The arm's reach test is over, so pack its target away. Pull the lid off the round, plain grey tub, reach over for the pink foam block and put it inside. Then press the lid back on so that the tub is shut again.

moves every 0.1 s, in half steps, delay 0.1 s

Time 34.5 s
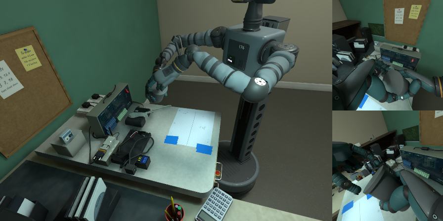C538 R480620436539555426411500454049t515513624i521579625m504576625r488577621l472585608e513587543 L483599431477584549589498545071t515496625i524411626m506408625r490459566l479461559e565579374

L504498500498498502500t501486499i500506500m500507499r500500498l500500498
Lt500498500i500503500m500504500r500501500l501500500
Lt500501500i500501500m500501500l500500501
Lt500503500i500500499m500501500r500500501l500500501
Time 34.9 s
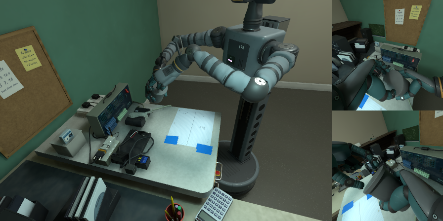C538 R480620437539555426411500454049t515513624i521579625m504576625r488577621l472585608e513587543 L483599431476584548589499546053t515486625i524418625m506417625r490460565l479461558e565579374

L504502500i500501500
L502508504i500501500
L498516508
L498520512
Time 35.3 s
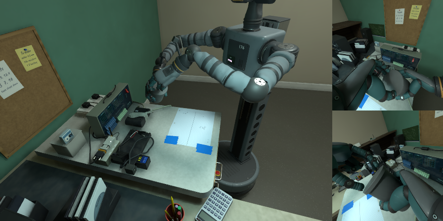C538 R480620437539555426411500454049t515513624i521579625m504576625r488577621l472585608e513587543 L483600431476584548589499546056t515489625i524418625m506418625r490460566l479461560e564579374

L498522512
L497526514t500499500
Rt505530495i500486499l499498500 L497528514t500498500m501498501
L500526512i500498501
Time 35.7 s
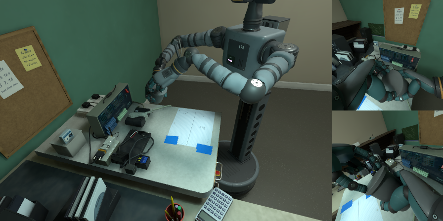C538 R480621437539555426411501454049t513513623i521579625m503576625r488577622l472585608e513588544 L481603433475584549589500546057t515491624i524419625m506419624r490460566l479461560e563581376

Rt505531494i500485498m501491498r500495499l501494501 L502520508t500496500
L506506500m501496502
L510494492t500495500i500497500m501496502
L512488490t499495500
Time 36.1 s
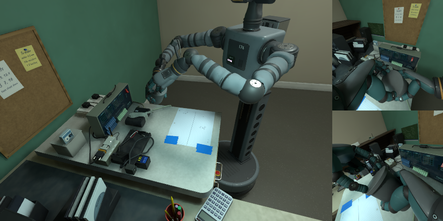C538 R480622437539554426411501454049t512514623i520579624m503576625r487578622l471585608e513588544 L481603433476584549589499546057t515491624i524418626m506419625r490460566l479461560e563581376

L510486490i500500499m500497501
L506490492i500501500
Rt500530494 Lt499500500i500501500m499500500
Lt500502500m499502499
